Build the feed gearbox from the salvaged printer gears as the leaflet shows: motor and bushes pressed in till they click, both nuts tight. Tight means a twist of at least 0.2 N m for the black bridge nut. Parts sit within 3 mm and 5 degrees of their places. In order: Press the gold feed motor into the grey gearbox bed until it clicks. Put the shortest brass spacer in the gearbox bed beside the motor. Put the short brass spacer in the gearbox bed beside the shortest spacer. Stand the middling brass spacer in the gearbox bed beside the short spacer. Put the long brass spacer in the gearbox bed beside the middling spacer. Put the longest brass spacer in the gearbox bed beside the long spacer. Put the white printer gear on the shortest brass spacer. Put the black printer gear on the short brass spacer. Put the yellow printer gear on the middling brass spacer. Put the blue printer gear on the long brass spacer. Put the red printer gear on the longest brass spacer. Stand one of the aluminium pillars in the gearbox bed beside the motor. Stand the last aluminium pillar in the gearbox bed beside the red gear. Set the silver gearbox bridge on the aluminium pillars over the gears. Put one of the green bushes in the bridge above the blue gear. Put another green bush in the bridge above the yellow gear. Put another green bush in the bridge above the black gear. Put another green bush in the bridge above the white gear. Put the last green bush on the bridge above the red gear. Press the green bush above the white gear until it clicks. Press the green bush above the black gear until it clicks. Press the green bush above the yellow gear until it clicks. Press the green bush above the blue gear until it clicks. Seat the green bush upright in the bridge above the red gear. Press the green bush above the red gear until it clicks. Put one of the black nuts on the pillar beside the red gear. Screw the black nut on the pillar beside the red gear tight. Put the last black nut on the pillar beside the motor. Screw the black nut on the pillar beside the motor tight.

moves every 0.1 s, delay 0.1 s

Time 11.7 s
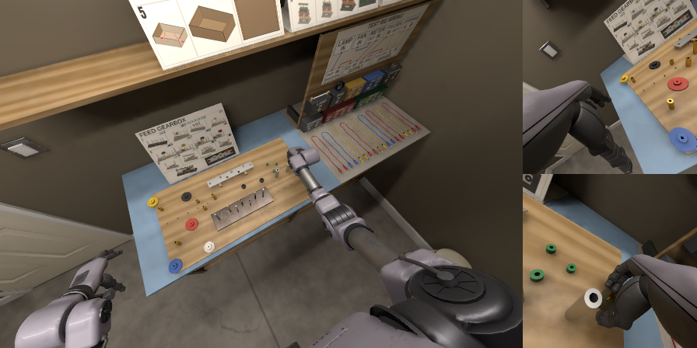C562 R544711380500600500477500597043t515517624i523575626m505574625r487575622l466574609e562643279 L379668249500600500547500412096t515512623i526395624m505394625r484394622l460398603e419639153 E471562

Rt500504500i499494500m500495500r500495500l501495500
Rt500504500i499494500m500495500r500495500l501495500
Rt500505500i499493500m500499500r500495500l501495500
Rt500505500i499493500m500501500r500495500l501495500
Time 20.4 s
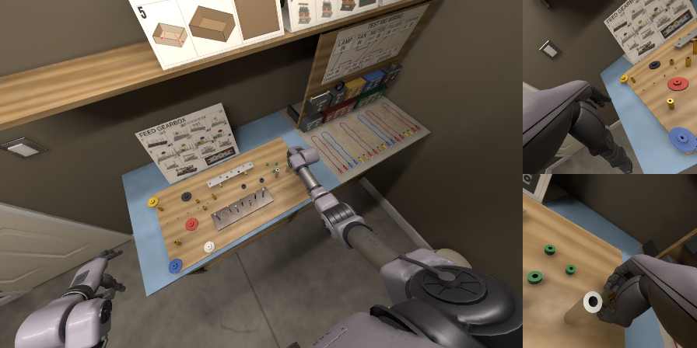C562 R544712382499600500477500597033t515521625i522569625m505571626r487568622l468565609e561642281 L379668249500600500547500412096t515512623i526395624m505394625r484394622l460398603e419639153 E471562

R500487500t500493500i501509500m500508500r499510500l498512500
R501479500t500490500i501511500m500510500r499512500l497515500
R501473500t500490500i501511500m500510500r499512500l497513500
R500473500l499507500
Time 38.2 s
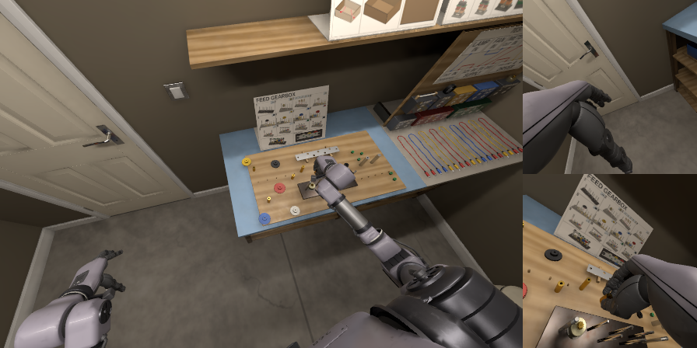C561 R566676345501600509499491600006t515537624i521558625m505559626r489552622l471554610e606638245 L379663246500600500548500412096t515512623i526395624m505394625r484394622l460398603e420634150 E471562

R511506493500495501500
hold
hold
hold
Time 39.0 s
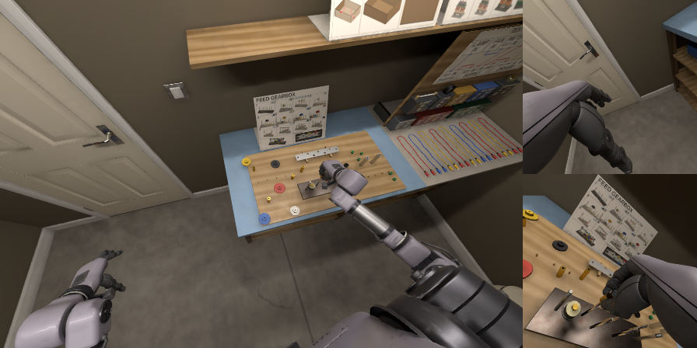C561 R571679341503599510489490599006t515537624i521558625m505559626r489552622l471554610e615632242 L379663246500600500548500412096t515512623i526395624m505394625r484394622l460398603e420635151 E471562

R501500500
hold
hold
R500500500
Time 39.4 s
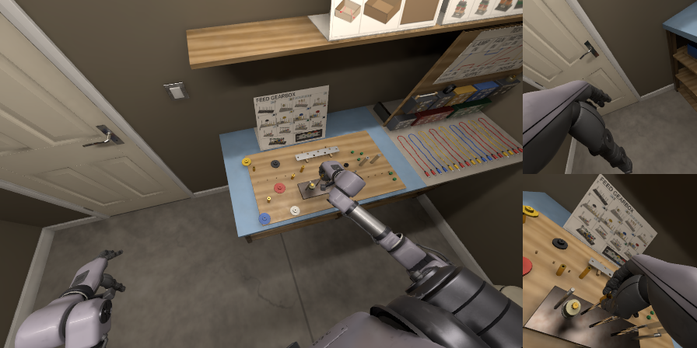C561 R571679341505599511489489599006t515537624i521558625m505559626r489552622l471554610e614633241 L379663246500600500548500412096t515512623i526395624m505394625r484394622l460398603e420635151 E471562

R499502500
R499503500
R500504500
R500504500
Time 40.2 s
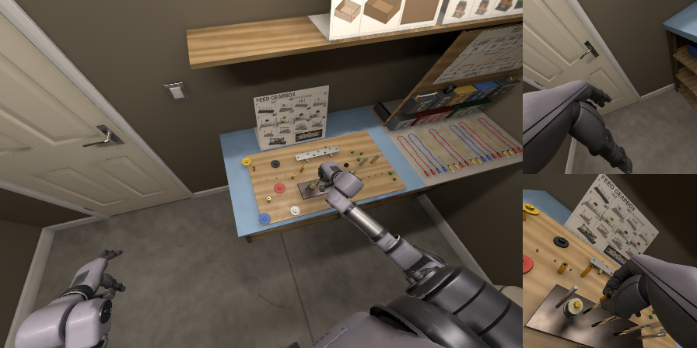C561 R571681341505599511489489599006t515537624i521558625m505559626r489552622l471554610e612634240 L379663246500600500548500412096t515512623i526395624m505394625r484394622l460398603e420635151 E471562

hold
R500510500
R500519500
R499524499
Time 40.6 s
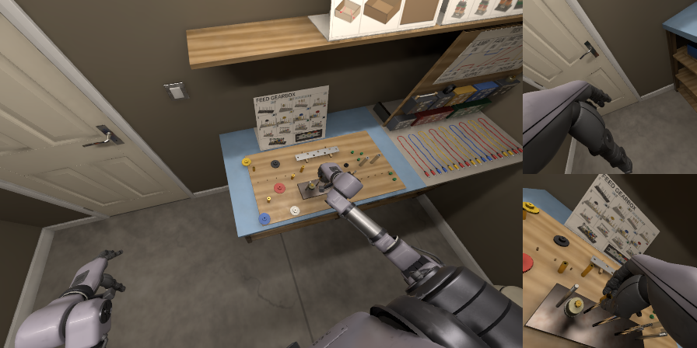C561 R571684341505599511489489599006t515537624i521558625m505559626r489552622l471554610e611635240 L379663246500600500548500412096t515512623i526395624m505394625r484394622l460398603e420635151 E471562

R500524500
R500524500
R500524500
R500524499
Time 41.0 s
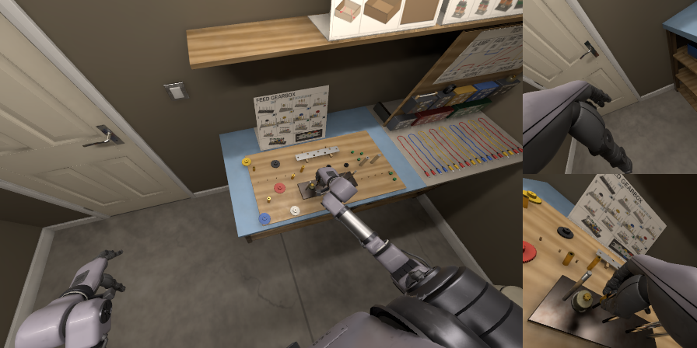C561 R571694341505599511489489599006t515537624i521558625m505559626r489552622l471554610e605639237 L379663246500600500548500412096t515512623i526395624m505394625r484394622l460398603e420635151 E471562

R500523499
R500516500
R500509500t502515495i499492497m500490495
hold
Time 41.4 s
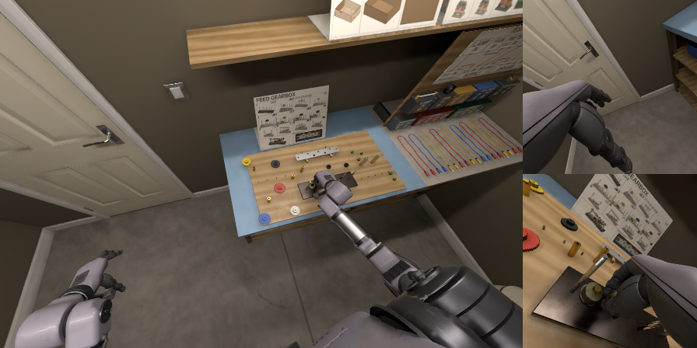C561 R571702341505599511489489599006t515537624i521558625m505559626r489552622l471554610e601642236 L379663246500600500548500412096t515512623i526395624m505394625r484394622l460398603e420635151 E471562

R500501500
hold
hold
Rt501511496i500494498m500493497
R499502500t500504499i500498499m500498499
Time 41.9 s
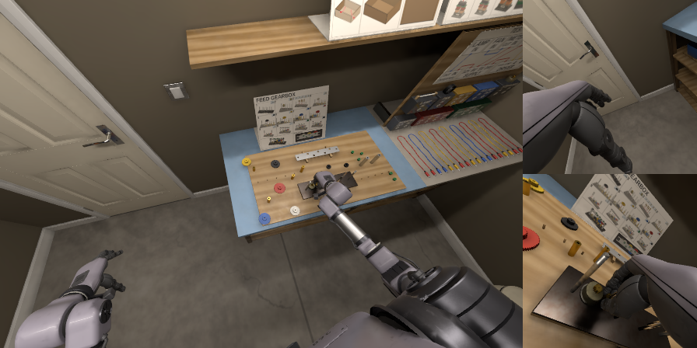C561 R571702341505599511489489599006t515536624i521557625m505558625r489552622l471554610e600642236 L379663246500600500548500412096t515512623i526395624m505394625r484394622l460398603e420635151 E471562

R500501500t500499500i500501500m500501500
Rr500501500l500501500
R500499499i500501500m500501500r500502500l500502500
R500496500t500499500i500501500m500501500
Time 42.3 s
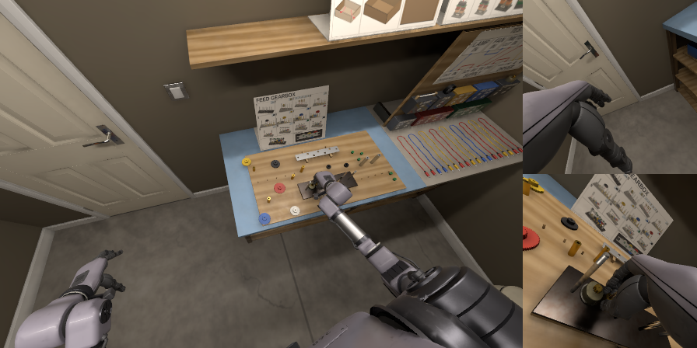C561 R571702341505599511489489599010t515535625i522559625m505560626r489553622l470554610e600642236 L379663246500600500548500412096t515512623i526395624m505394625r484394622l460398603e420635151 E471562

R500487500t500497500i500503500m500503500r500504500l499504500
R498475501t500492500i501507500m500506499r499508500l498508500
R494463502499499500500t500491500i501510500m500509499r499512500l497513500
R487455504499498500500t500489500i501511500m500510500r499515500
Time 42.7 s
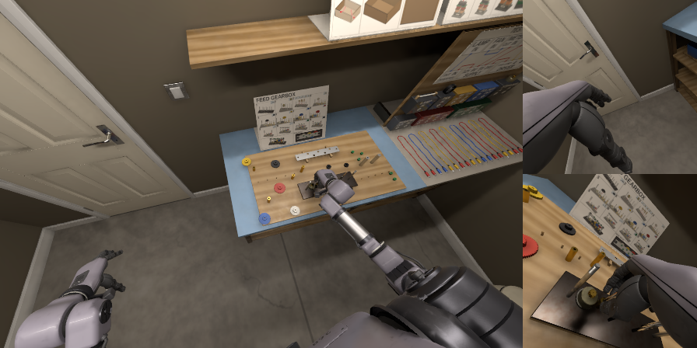C561 R571695341505599511489489599019t515530625i522564625m505565625r488559622l469560610e603641237 L379663246500600500548500412096t515512623i526395624m505394625r484394622l460398603e420635151 E471562

R482453506499497500500t500490500i501511500m500510500l497512500
R476455508500497500500t500492500r499511500l498510500
R469467510500496500500
R461481511499495501500i500501500
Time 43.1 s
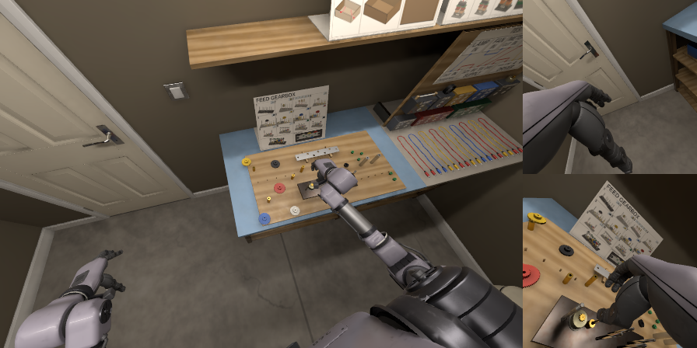C561 R563677344505599511485490598042t515519625i523576625m505576625r487574622l466575610e605639242 L379663246500600500548500412096t515512623i526395624m505394625r484394622l460398603e420635151 E471562

R455496513499494501500
R453506515499493501500
R450513515499493501500
R452514515500493501500
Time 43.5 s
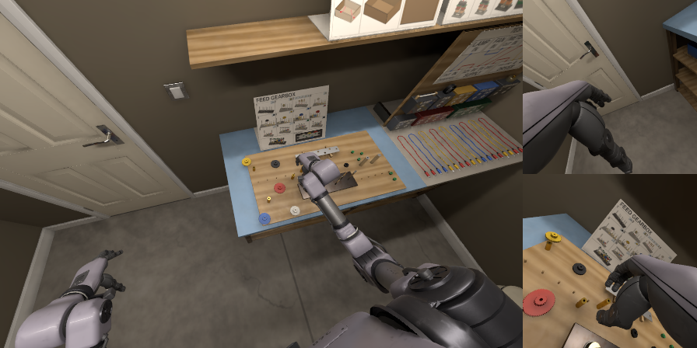C561 R544676349502600510476491597044t515517625i523576625m505576625r487576622l466577610e583647248 L379663246500600500548500412096t515512623i526395624m505394625r484394622l460398603e421635151 E471562

R451515514500493501500
R452514514500493501500
R452514514500493501500
R452514515500493502500
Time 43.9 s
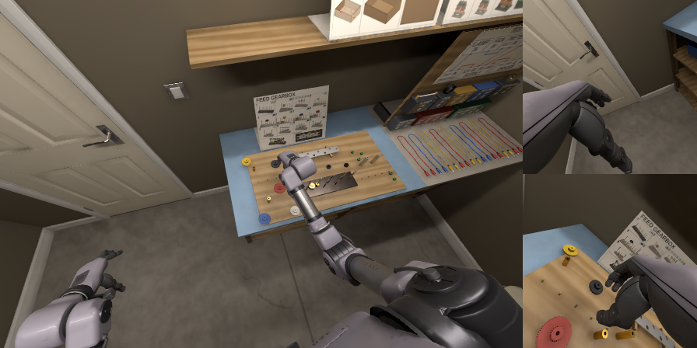C561 R524682356500600509467491594044t515517625i523576625m505576625r487576622l466577610e561649253 L379663246500600500548500412096t515512623i526395624m505394625r484394622l460398603e421635151 E471562

R452515514500493502500
R452514514500494501500
R451515514500494501500
R454514514500494502500
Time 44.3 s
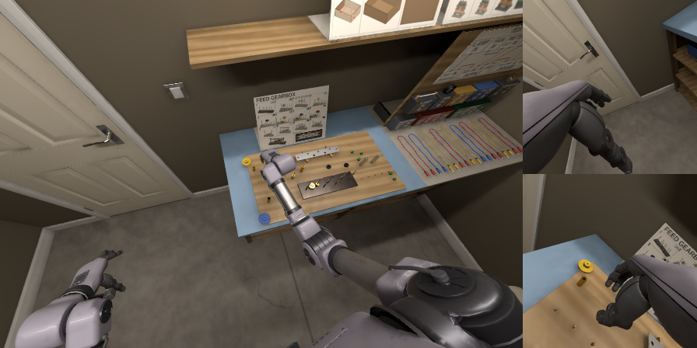C561 R504688362498600508458491590044t515517625i523576625m505576625r487576622l466577610e545645259 L379663246500600500548500412096t515512623i526395624m505394625r484394622l460398603e421635151 E471562

R462511511500494502500
R472508508500496501500
R486505504
R496502502
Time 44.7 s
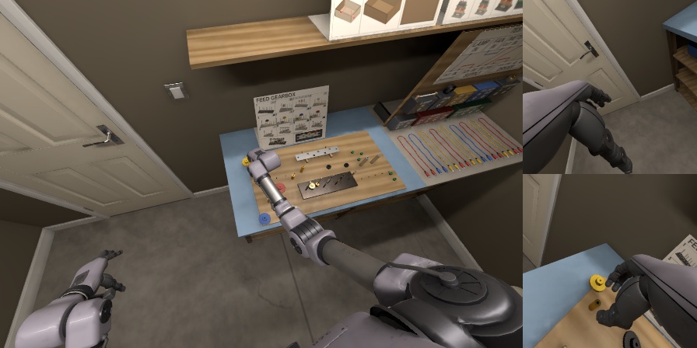C561 R489692366496600508452491587044t515517625i523576625m505576625r487576622l466577610e534639267 L379663246500600500548500412096t515512623i526395624m505394625r484394622l460398603e421635151 E471562

R501500501501500500500
hold
R500502500t500503500i500498500m500498500r500498500
R500511501t500507500i500495500m500495500r500495500l501497500
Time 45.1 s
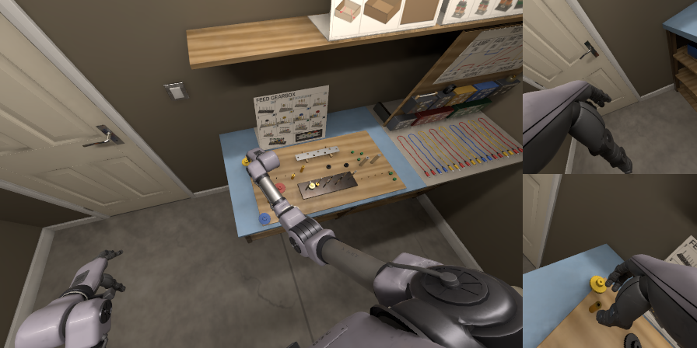C561 R489693366496600508452491587044t515517625i523576625m505576625r487576622l466577610e534639267 L379663246500600500548500412096t515512623i526395624m505394625r484394622l460398603e420635151 E471562

R500521503l501494500
R500524503t500505500i500495500m500495500r500495500l501497500
R500521503t500501499i500499500m500499500r500496500l501497499
R500515501t501506499i500497500m500499500l501497499
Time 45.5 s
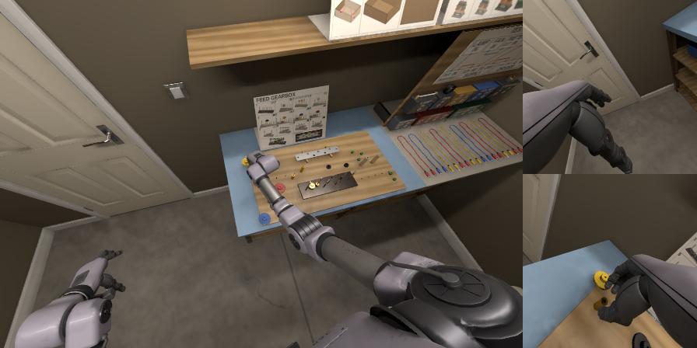C561 R489701367496600508452491587031t515524625i523571625m505570625r487571622l467573610e533637270 L379663246500600500548500412096t515512623i526395624m505394625r484394622l460398603e420635151 E471562

R500509501t500501500i500499500m500499500l500500499
R500505500t500502500l500498500
R500503500t500508498i500495499m500497499
Rt500499500i500499500m500499500
